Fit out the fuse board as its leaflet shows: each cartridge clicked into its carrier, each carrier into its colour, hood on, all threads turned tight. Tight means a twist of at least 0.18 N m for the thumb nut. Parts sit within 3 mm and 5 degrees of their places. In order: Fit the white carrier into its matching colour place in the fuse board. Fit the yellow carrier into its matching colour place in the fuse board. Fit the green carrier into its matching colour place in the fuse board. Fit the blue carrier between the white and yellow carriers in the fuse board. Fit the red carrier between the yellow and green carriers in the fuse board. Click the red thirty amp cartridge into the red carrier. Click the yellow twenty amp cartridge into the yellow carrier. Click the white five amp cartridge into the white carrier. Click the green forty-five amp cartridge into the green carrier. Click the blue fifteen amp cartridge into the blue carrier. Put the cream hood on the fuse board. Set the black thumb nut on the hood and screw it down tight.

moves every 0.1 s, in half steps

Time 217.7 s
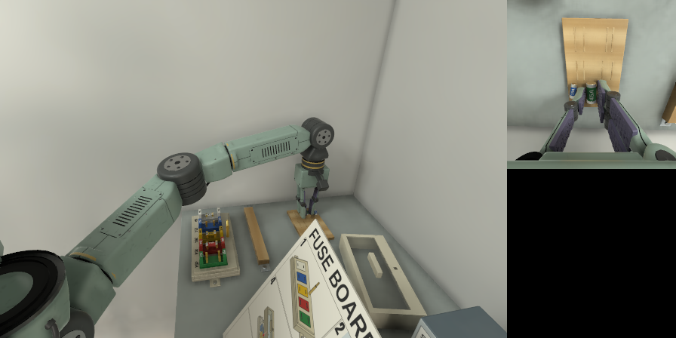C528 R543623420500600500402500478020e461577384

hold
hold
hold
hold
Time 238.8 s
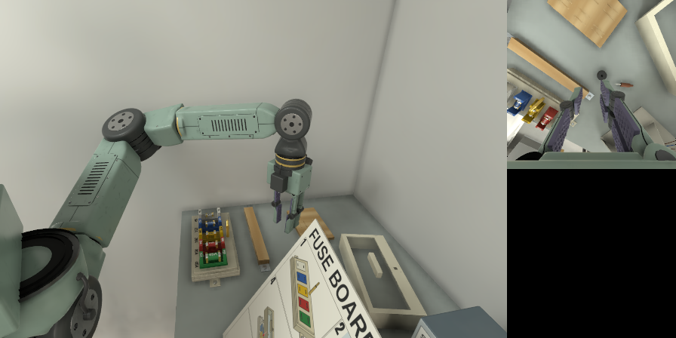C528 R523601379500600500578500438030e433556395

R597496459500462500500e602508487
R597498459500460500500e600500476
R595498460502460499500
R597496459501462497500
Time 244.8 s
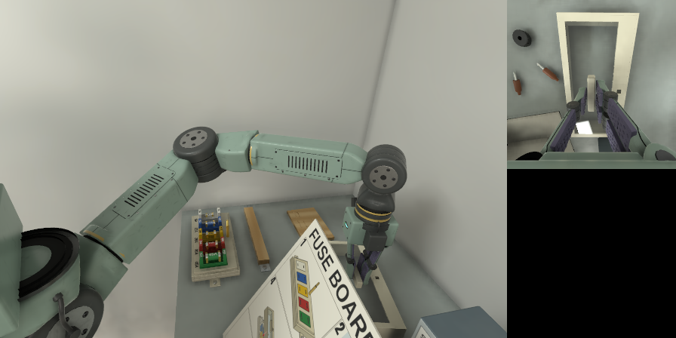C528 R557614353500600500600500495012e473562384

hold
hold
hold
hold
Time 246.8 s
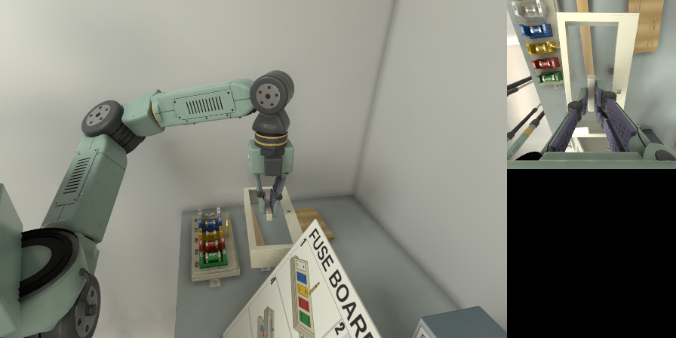C528 R507587375501600500600499509012e425551393

R396500545501492502500e398524502
R396500545498492501500e400530498
R396502548498490501500e401532492
R404506542499490503500
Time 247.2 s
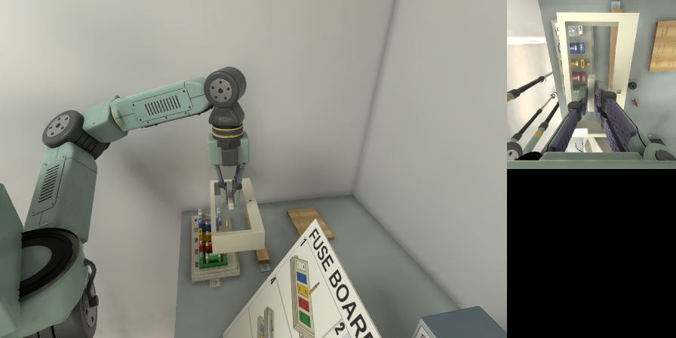C528 R485587384501600500599499516012e403556392

R418514534501492502500
R439528526500494500500e432506474
R460542520e445502475
R478552511
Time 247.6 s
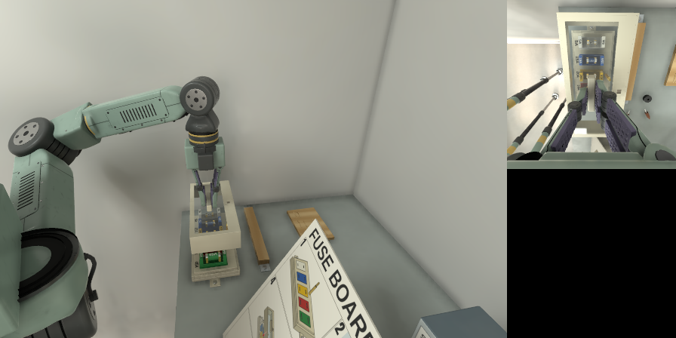C528 R474594389501600500598499519012e388559388

R491556505
R498550501
R499540498
R499522498
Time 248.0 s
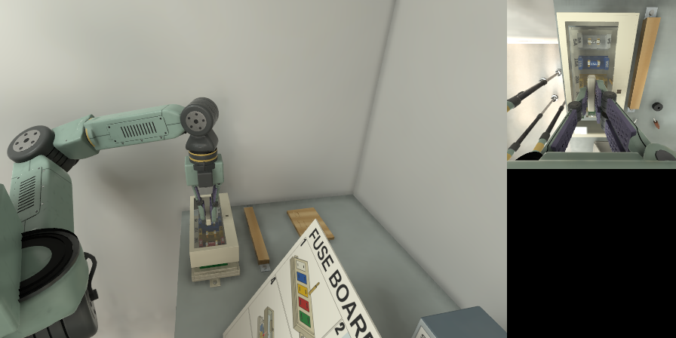C528 R473604389500600500598500519012e385564388

R500506500500500500500
hold
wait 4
R500504500
R500508500
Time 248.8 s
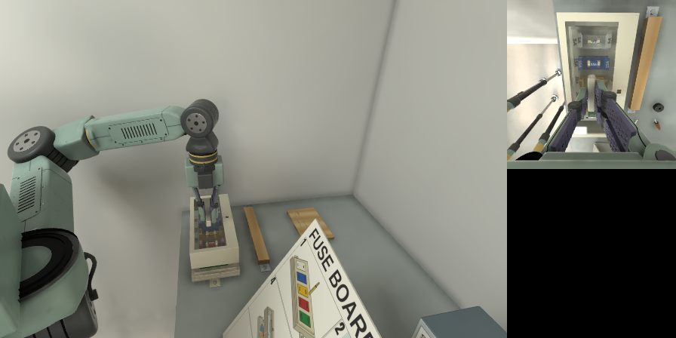C528 R473605389500600500598500519012e385565388

R500512500
R500510500
R500506500
hold
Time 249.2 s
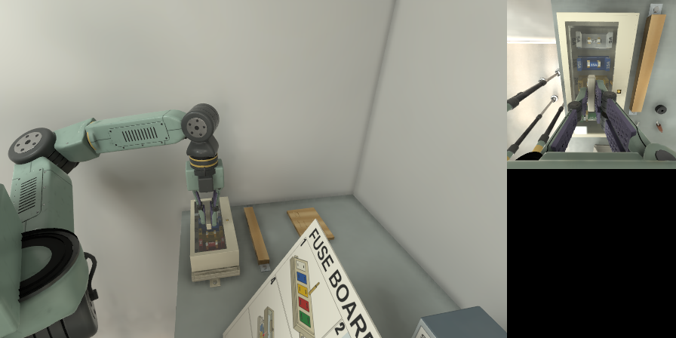C528 R473607389500600500598500519012e385565388

hold
R500506500
R500512500
R500514500
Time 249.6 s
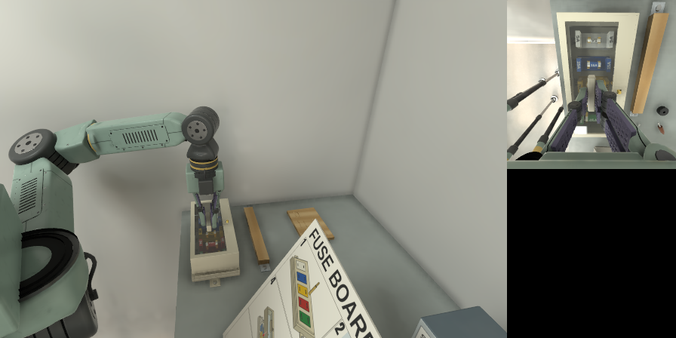C528 R473609389500600500598500519012e385566389

R500512500
R500508500
hold
hold
R500502500500500500510
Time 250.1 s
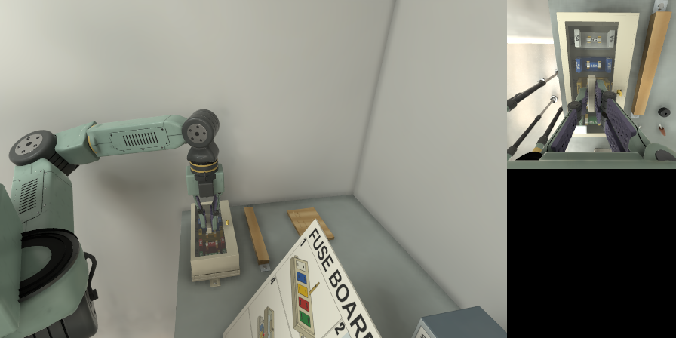C528 R473610389500600500598500519012e385567389

hold
hold
hold
hold
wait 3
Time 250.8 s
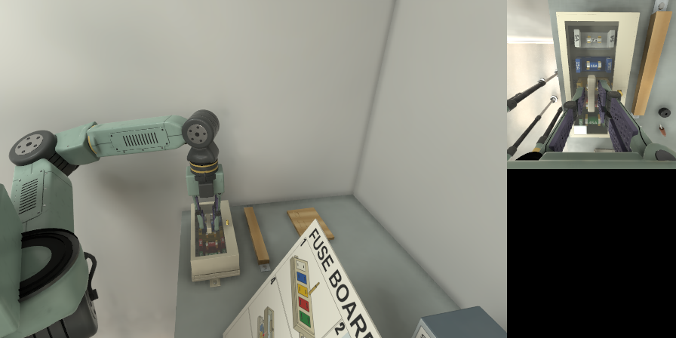C528 R473610389500600500598500519022e385567389

R500484500
R504470500500500500516
R531462493500498500500
R562466486500494500500
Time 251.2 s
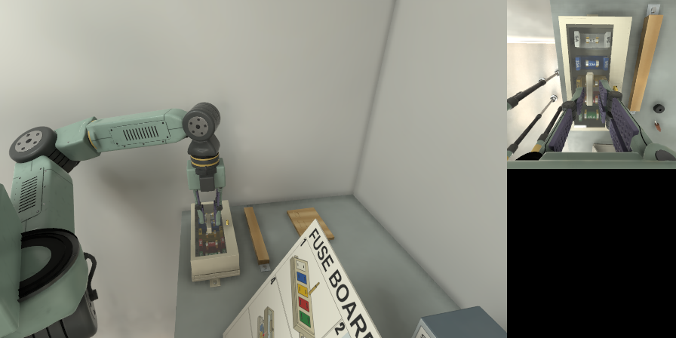C528 R476605389500600500598500519028e387564389

R586478480501492502500
R600492476500492500500
R605498476500492500500
R602500475500492500500e603482514
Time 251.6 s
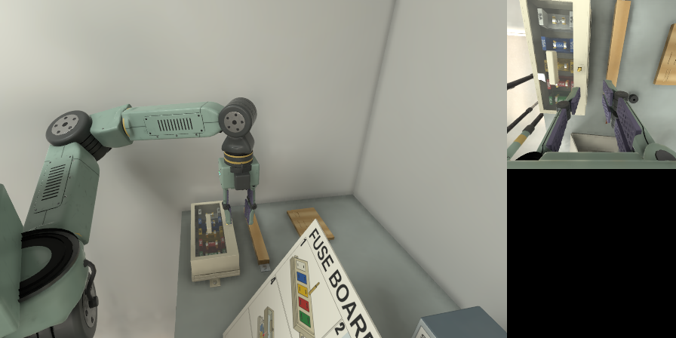C528 R496602384499600500597501525038e407556393

R602500475501492497500e605506518
R603502477501490497500e608520518
R597508478501490497500e600516509
R585514481501490497500
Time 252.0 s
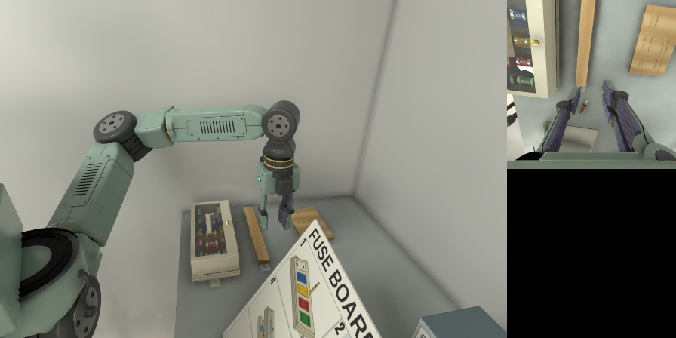C528 R517602379499600500595501531038e430557396

R560528487
R541542491
R518552496
R508554498
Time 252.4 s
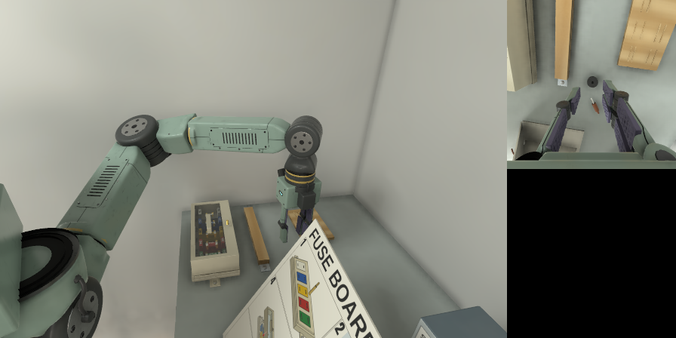C528 R526610377500600500594500534038e439560396

R500548500500500500500
R500538500
R500520500
R500508500
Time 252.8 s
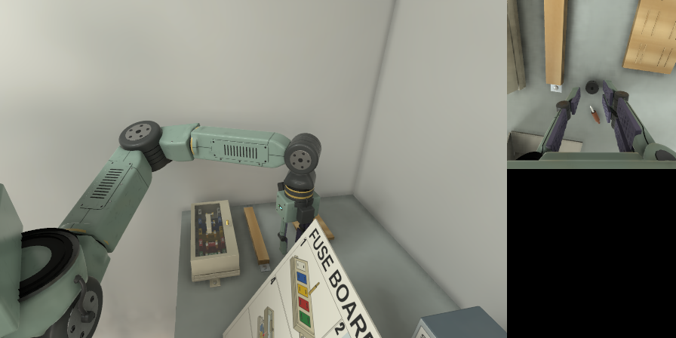C528 R526618377500600500594500534038e439563398

R500500500
hold
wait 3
R500508500
R500516500
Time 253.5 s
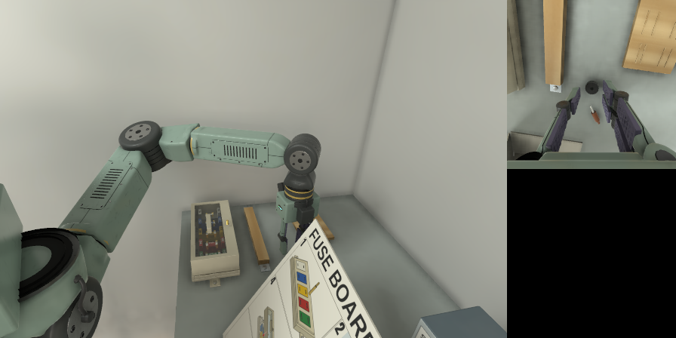C528 R526619377500600500594500534038e439564398

R502524499
R502528499
R502528499
R502522499
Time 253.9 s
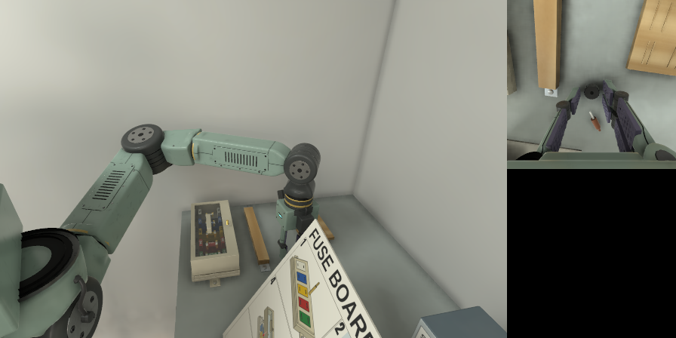C528 R527624377500600500594500534038e439566398

hold
hold
hold
R498500501500500500462
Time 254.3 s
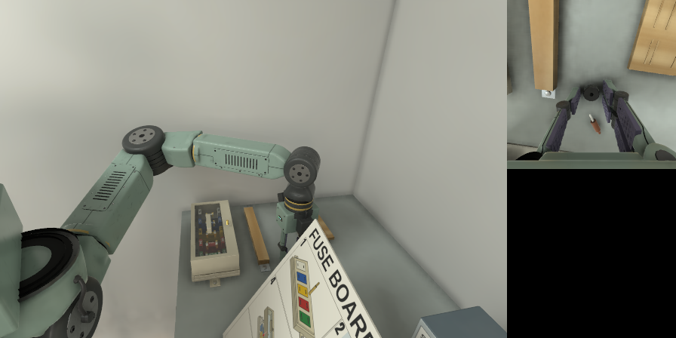C528 R527626376500600500594500534038e439566398

hold
hold
hold
hold
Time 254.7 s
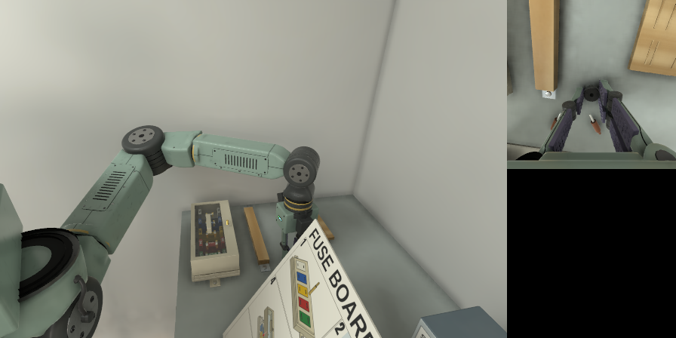C528 R527626377500600500594500534024e439566399

hold
hold
hold
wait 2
R500486500
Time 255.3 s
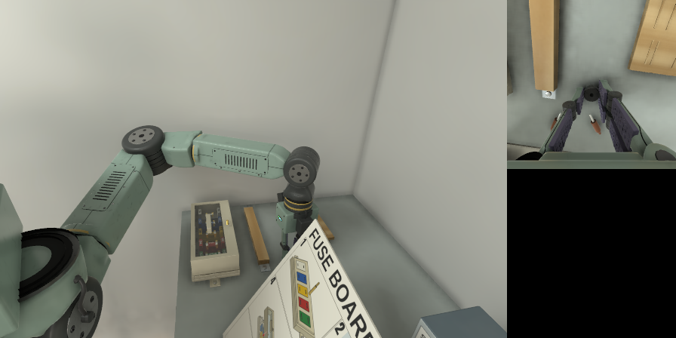C528 R527626377500600500594500534024e439566399

R500466500
R500436500
R498416501e500468488
R485404507e487464487
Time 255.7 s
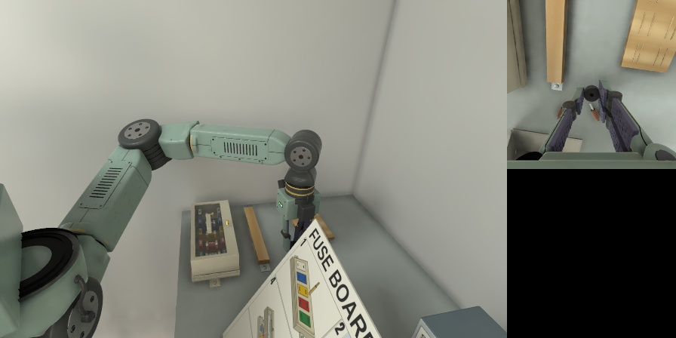C528 R527614377500600500594500534024e439561397

R465410512500494500500e469464488
R442432519500472500500
R422458526500450500500
R408482530498444501500
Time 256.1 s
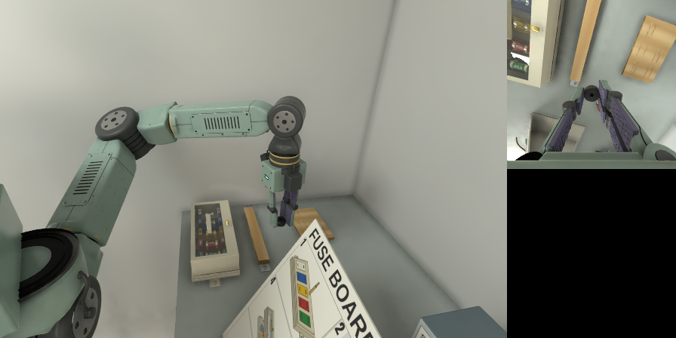C528 R518600380501600500589499546024e427554394

R401492533499444503500
R397498535499446503500
R405500532498450501500e408512488
R422508526498460501500e430536501
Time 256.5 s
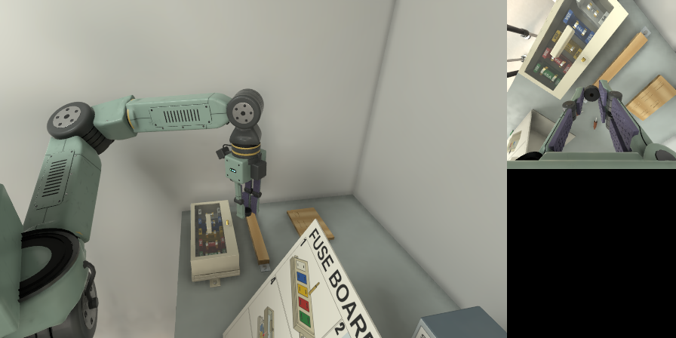C528 R497598386501600501564499577024e406553391

R448520518499472503500e455534504
R476530510
R492532502501496502500
R498522501500498500500
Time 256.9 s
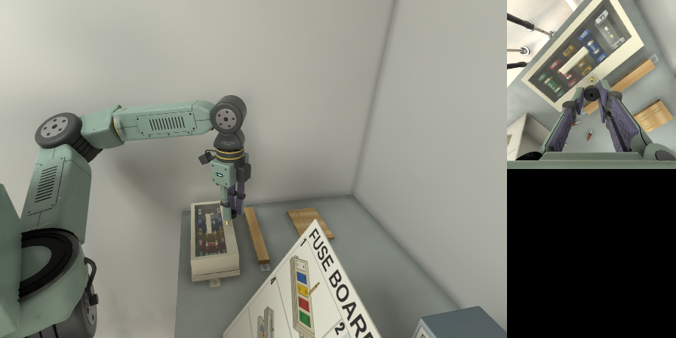C528 R488603389500600500550500586024e399558392

hold
hold
hold
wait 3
R490500506
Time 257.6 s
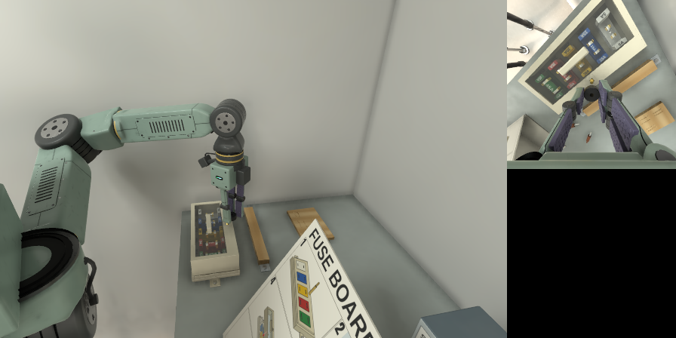C528 R488604390500600500550500587024e399558392

R481502512500502500500
R485504509
R495506503
R500508500
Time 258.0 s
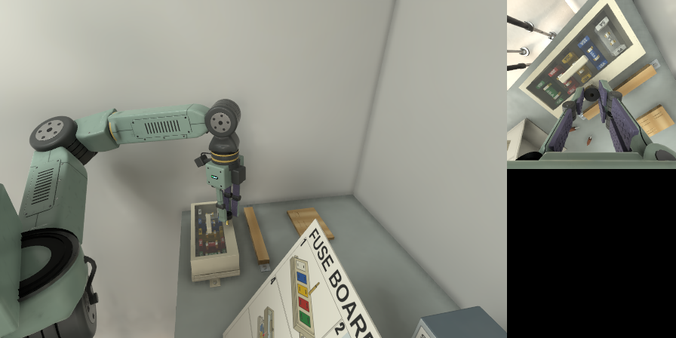C528 R485605391500600500550500586024e396560391

R500510500
R500510500
R500510500
hold
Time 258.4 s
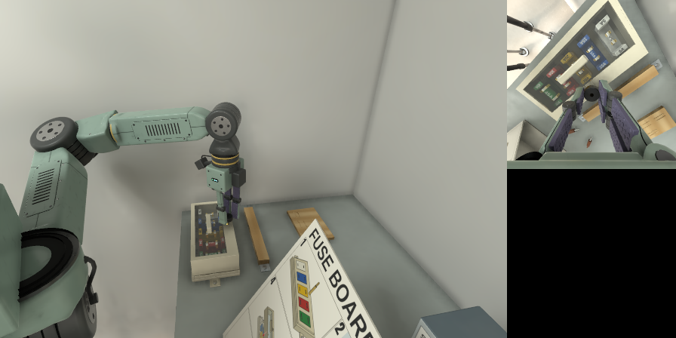C528 R485606391500600500550500586024e396560391

hold
hold
hold
R500506500
R500512500500508500500
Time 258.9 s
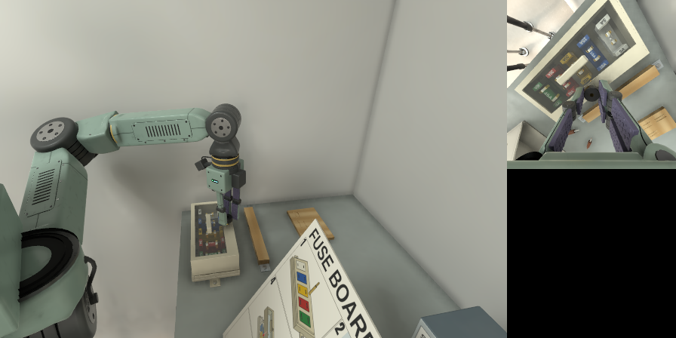C528 R485607391500600500550500586024e396560392

R500510500500544500500
R502504499500584500500
R502504499500608500500
R502504499500612500500e505520509
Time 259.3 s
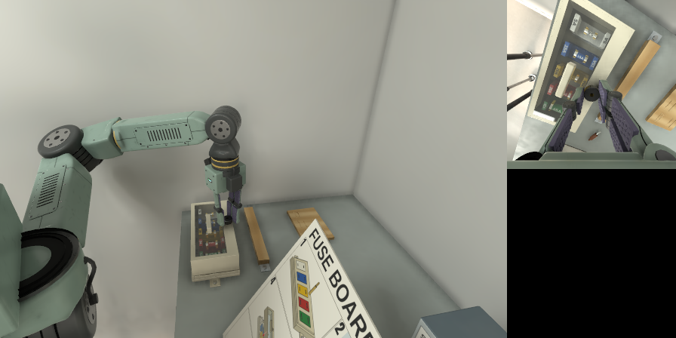C528 R485608391500600500580500560024e397566394

R502504499500614500500e500500500
R502504499500614500500e500500500
R502504499500612500500e500502500
R502504499500614500500e501506502
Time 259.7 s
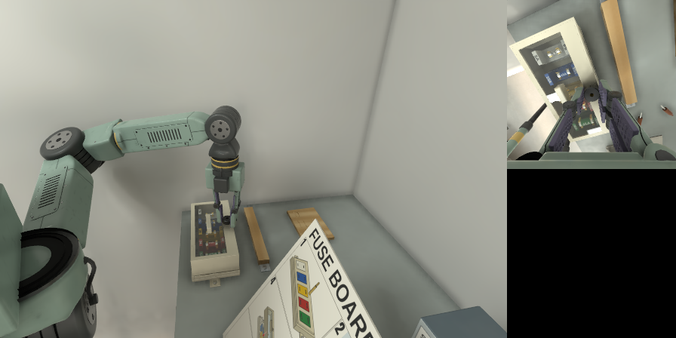C528 R485608391500600500597500474024e397567394

R502504499500614500500e500500500
R502504499498614501500e501502502
R501504497500612500500e503502501
R501504497500612500500e501504502
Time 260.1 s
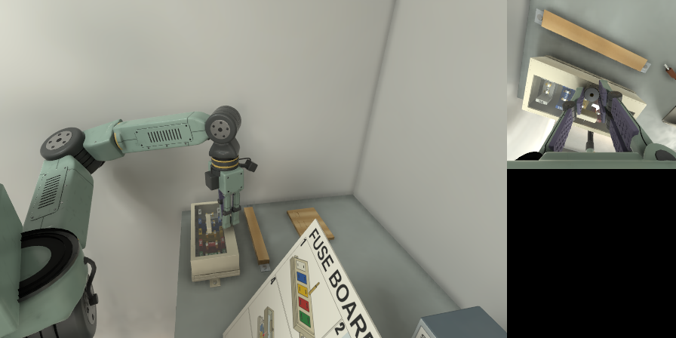C528 R485608391500600500547500411024e397567394

R501504497500610500500e499496498
R501504497500612500500e503502501
R501504497500614500500e502498499
R501504497500614500500e504506502
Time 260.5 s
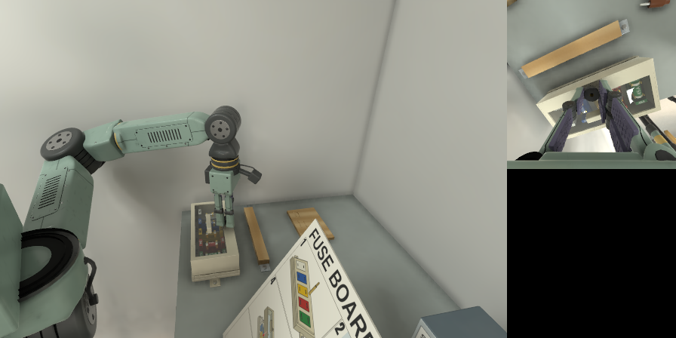C528 R485608391500600500479500402024e397567394

R501502497500612500500e502498499
R499502498500612500500e504506502
R499502498500614500500e499496498
R499502498501614502500e502496499
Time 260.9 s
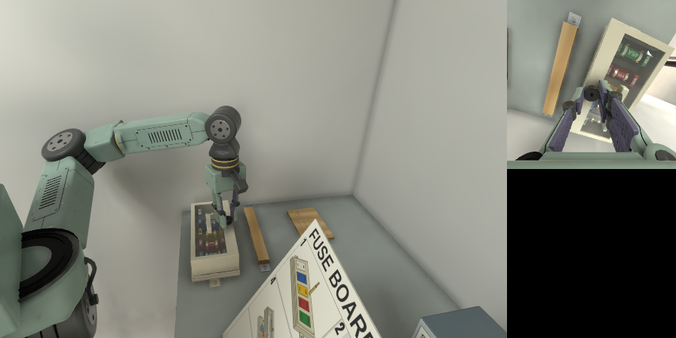C528 R485608391500600500410500456024e397567395

R500502500500614500500e501492497
R500502500500612500500e501504502
R500502500500610500500e500500500
R500502500500612500500e501504502
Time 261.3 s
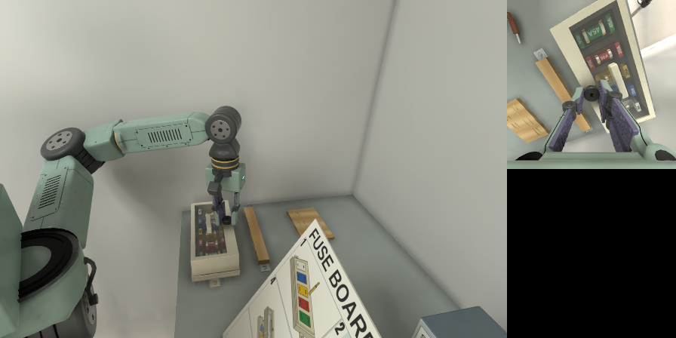C528 R485608391500600500403500526024e397567394

R500502500500614500500e500500500
R500502500500610500500
R500502500500612500500e510532513
R500502500500604500500
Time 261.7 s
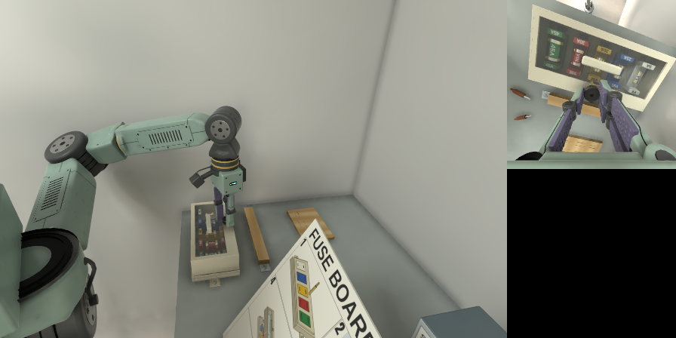C528 R485608391500600500462500592024e398570396

R502502499500566500500
R502502499500526500500
hold
hold
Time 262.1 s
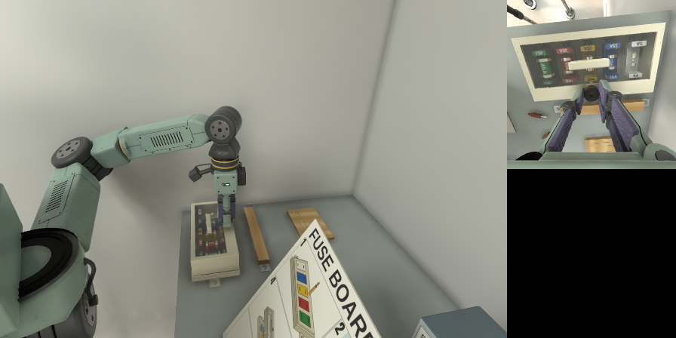C528 R485608391500600500491500600024e399574397

R502502499500500500510
R502502499500500500507
hold
hold
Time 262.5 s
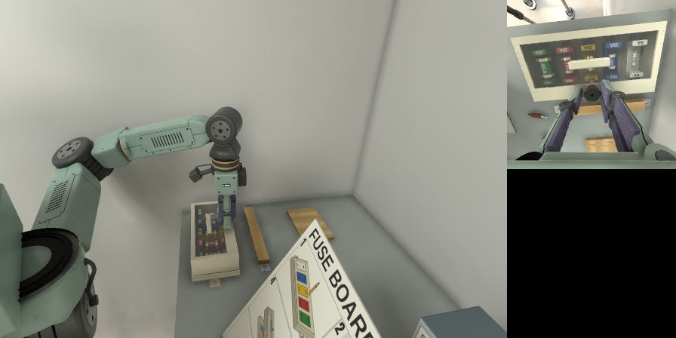C528 R485609391500600500491500600031e399574397

R500500500500492500500
R500500500500454500500
R498500501500414500500
R498500501500394500500e486452481
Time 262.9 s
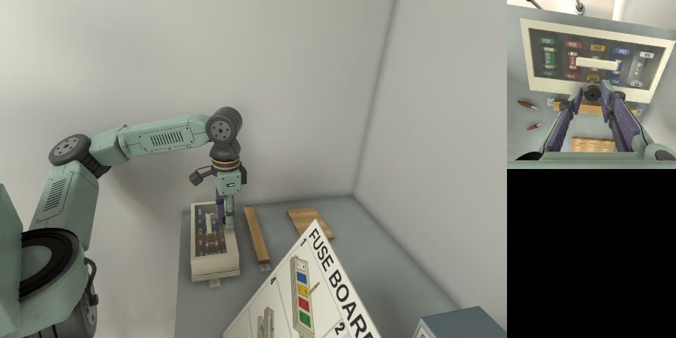C528 R485609391500600500460500592031e398571396

R500500500500392500500
R500498500500392500500
R500498500500392500500
R501500502502392499500e493470485
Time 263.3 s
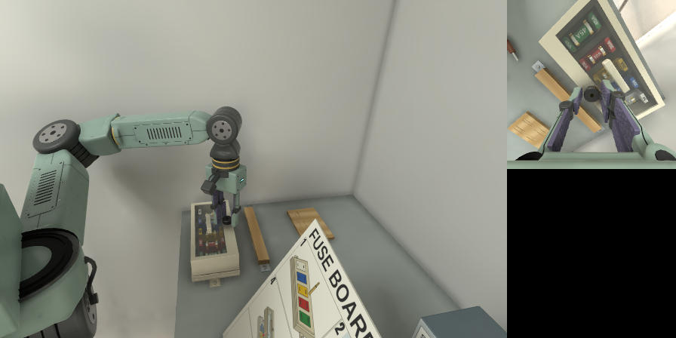C528 R485609391499600500407499537031e396561392

R500500500502390499500e495484491
R500500500500390500500e498504501
R500500500499392498500e496498498
R500500500499392498500e500502500
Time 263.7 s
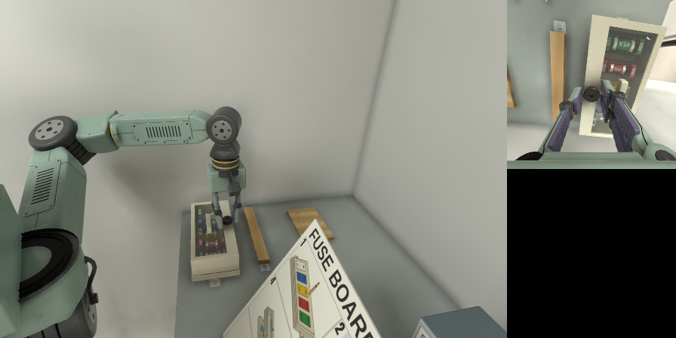C528 R485609391500600500405500469031e396559391

R500500500500390500500e499496498
R500500500500388500500e501504502
R500500500500390500500e499496498
R500500500500390500500e500500500
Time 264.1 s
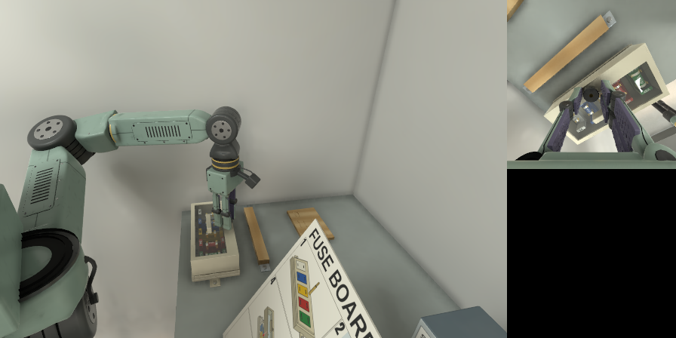C528 R485609391500600500464500407031e396559391

R500500500500390500500e501504502
R500500500500392500500e500502500
R500500500500392500500e499506503
R500500500500392500500e499496498
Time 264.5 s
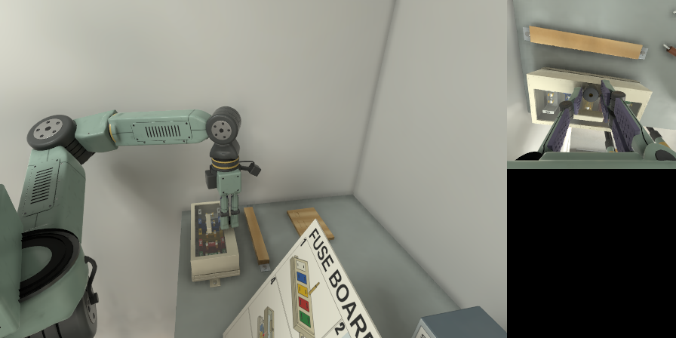C528 R485609391500600500533500405031e396559391

R500500500500392500500e500500500
R498500501500390500500e499498498
R500500500500392500500e501504502
R500500500500392500500e501494497
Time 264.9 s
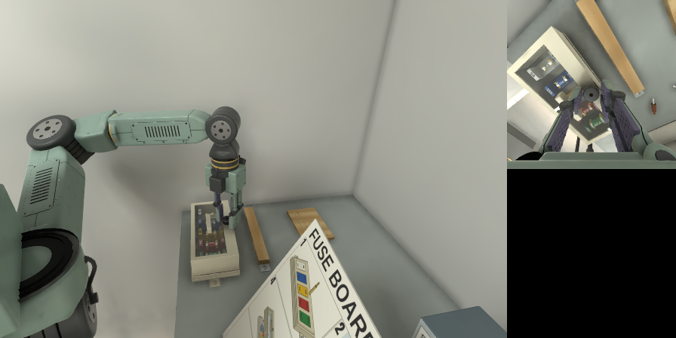C528 R485609391500600500594500465031e395559391

R500500500500390500500e500498500
R500500500500390500500e501502502
R500500500500390500500e501502502
R500500500500390500500e502506503
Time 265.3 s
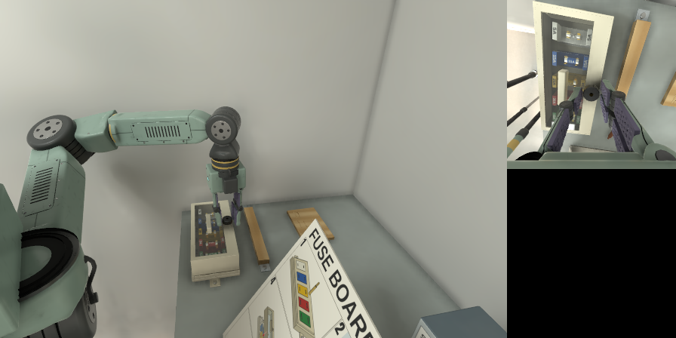C528 R485609391500600500591500542031e396559391

R500500500500396500500e499496498
R500502500500434500500
R500500500
hold
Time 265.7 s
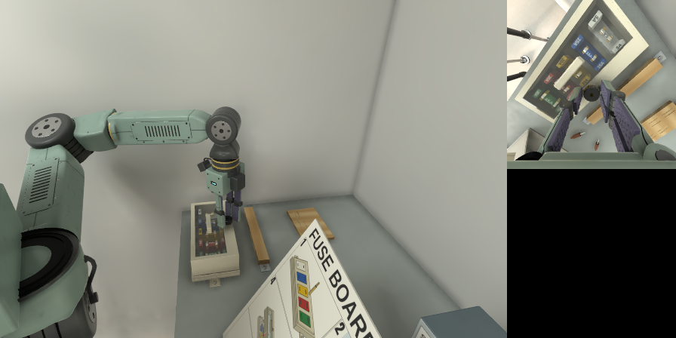C528 R485609391500600500560500580031e395558390

R500500500500500500483
hold
hold
hold
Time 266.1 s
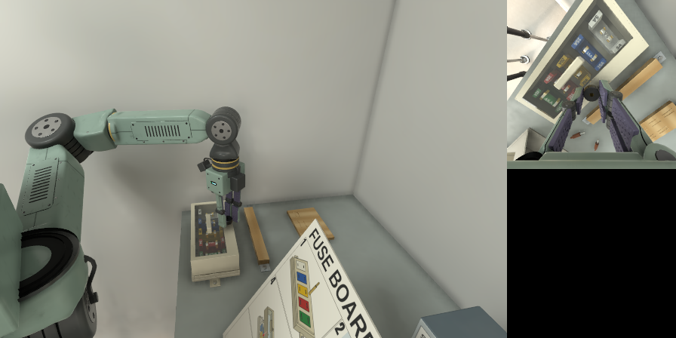C528 R485609391500600500560500580025e395557390

hold
hold
R500500500500508500500
R500500500500546500500
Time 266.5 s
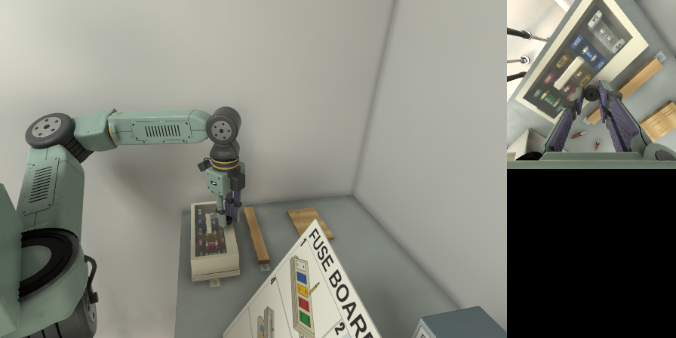C528 R485609391500600500561500579024e396558390

R500500500500586500500
R500500500500608500500e510554524
R500500500500614500500e508548521
R500500500500614500500e505520509
